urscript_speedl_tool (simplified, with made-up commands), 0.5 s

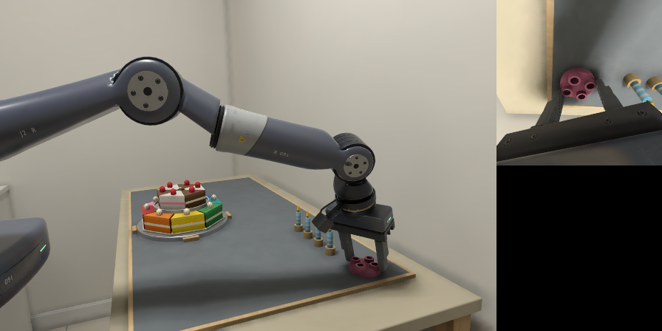R 215 316 629, 22 95 23, -73 0 68, 57. Base. Camera 348, -1 19 98, 100 5 0

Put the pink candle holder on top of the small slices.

speedl(in_tool([-0.026, 0.017, -0.085, 0.01, 0.00, 0.03]), a=5)
rq_move(135)
set_base([0.000, 0.000, 0.000])
